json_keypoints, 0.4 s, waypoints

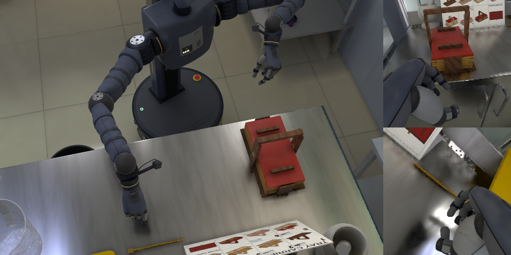R 643 -582 905, 0 0 -100, 94 -34 0, 9, tips 18 29 106, 17 65 108, 6 43 74, -10 40 66, -21 39 60. L 454 96 953, 3 -57 -82, -97 17 -16, 18, tips 15 -24 124, 15 -70 125, 6 -44 74, -10 -40 66, -21 -39 59. Base. Camera 1131 -735 2396, -39 29 -87, 58 82 1
{"right": {"points": [643.2, -581.4, 1024.7, 629.4, -576.6, 904.7, 657.1, -586.5, 904.7], "thumb": [17.9, 29.5, 106.3], "index": [17.5, 64.5, 108.0], "middle": [6.2, 43.4, 74.4], "ring": [-9.8, 40.3, 66.0], "little": [-21.4, 38.8, 60.0]}, "left": {"points": [450.6, 164.5, 1050.8, 436.1, 99.0, 949.6, 472.7, 92.4, 955.6], "thumb": [15.0, -24.1, 124.5], "index": [15.2, -69.9, 125.4], "middle": [6.4, -43.6, 73.8], "ring": [-9.7, -40.2, 66.1], "little": [-20.9, -39.4, 59.2]}, "base": [0.0, 0.0, 0.000]}

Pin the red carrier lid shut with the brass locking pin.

{"right": {"points": [643.2, -581.3, 1024.7, 629.2, -576.4, 904.7, 657.4, -586.4, 904.7], "thumb": [17.9, 29.4, 106.3], "index": [17.7, 65.3, 107.6], "middle": [6.1, 43.5, 75.1], "ring": [-9.8, 40.3, 65.9], "little": [-20.9, 38.8, 60.4]}, "left": {"points": [450.7, 164.5, 1050.8, 436.0, 99.0, 949.5, 472.8, 92.3, 955.5], "thumb": [14.8, -23.6, 124.4], "index": [14.6, -69.8, 125.4], "middle": [6.4, -43.9, 73.8], "little": [-20.7, -39.4, 59.4]}, "base": [47.2, -0.4, -0.018]}
